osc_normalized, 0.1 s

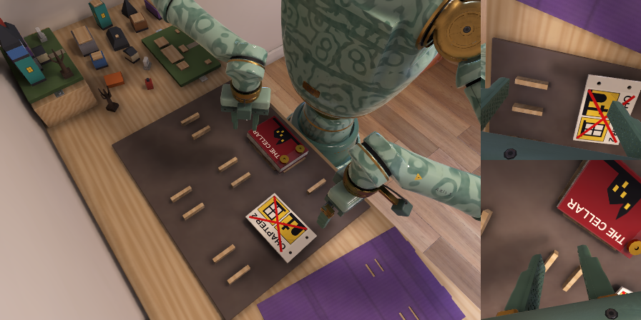R 366 -34 127, 0 0 -100, -67 74 0, 38. L 363 280 136, 0 -1 -100, 99 -11 0, 110. Base. Camera 717 342 823, -34 -38 -86, -74 67 0

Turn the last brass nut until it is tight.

done
